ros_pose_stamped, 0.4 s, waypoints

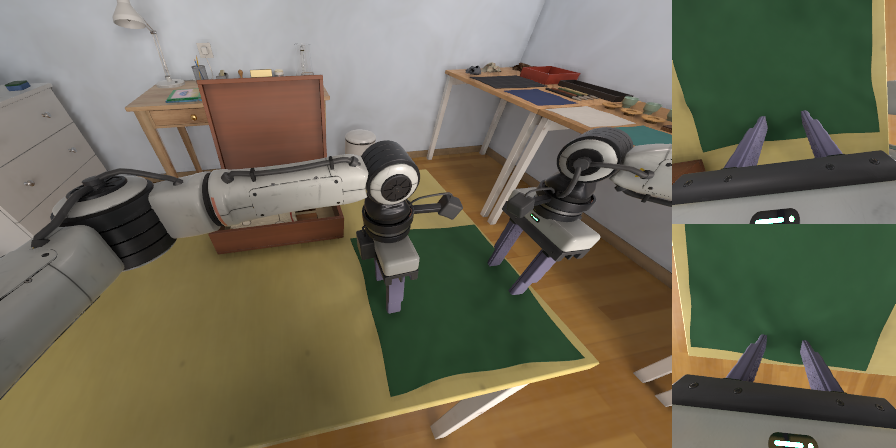R 466 -344 17, 0 0 -100, 99 15 0, 60. L 428 -98 18, 2 -14 -99, -99 -16 0, 60. Base. Head 0 42. Camera 154 0 432, 74 0 -67, 0 -100 0
right_pose: {position: {x: 0.4658, y: -0.3439, z: 0.0165}, orientation: {x: -0.652, y: -0.758, z: 0.000, w: 0.000}}
right_gripper: {position: 0.0596}
left_pose: {position: {x: 0.4278, y: -0.0979, z: 0.0179}, orientation: {x: 0.759, y: -0.648, z: 0.053, w: 0.045}}
left_gripper: {position: 0.0603}
base: {forward: 0.0000, left: 0.0000, turn_left: 0.000}
head: {pan: -0.001, tilt: 0.731}

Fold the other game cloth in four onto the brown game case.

right_pose: {position: {x: 0.4657, y: -0.3439, z: 0.0097}, orientation: {x: -0.652, y: -0.758, z: 0.000, w: 0.000}}
left_pose: {position: {x: 0.4279, y: -0.0986, z: 0.0134}, orientation: {x: 0.759, y: -0.648, z: 0.053, w: 0.045}}
